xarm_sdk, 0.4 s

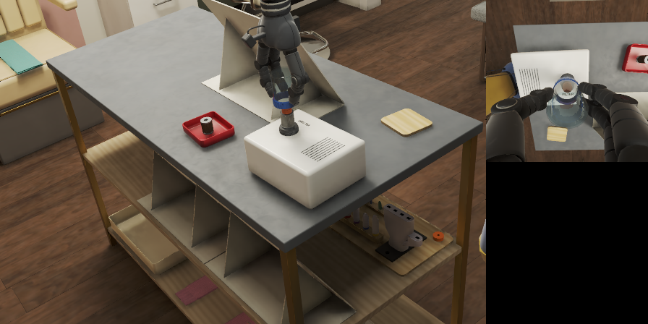R 638 137 204, 0 1 -100, 97 -22 0, 41, tips 0 -34 176, 15 30 178, -15 29 178. Base. Camera -237 979 844, 65 -52 -55, -69 -72 -14
arm.set_servo_cartesian([638.1, 136.5, 204.2, -179.9, -0.3, 77.1])
arm.set_gripper_position(231)
arm.move_thumb(0.0, -34.2, 176.1)
arm.move_index(15.2, 30.0, 177.7)
arm.move_middle(-15.2, 29.5, 177.7)
base.move(0.0, 0.0, 0.0)

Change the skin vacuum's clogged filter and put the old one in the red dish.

arm.set_servo_cartesian([638.5, 136.5, 195.3, -179.9, -0.4, 77.6])
arm.set_gripper_position(150)
arm.move_thumb(0.0, -10.6, 168.3)
arm.move_index(15.2, 11.1, 171.8)
arm.move_middle(-15.2, 11.5, 171.8)
base.move(0.3, 0.1, 0.0)
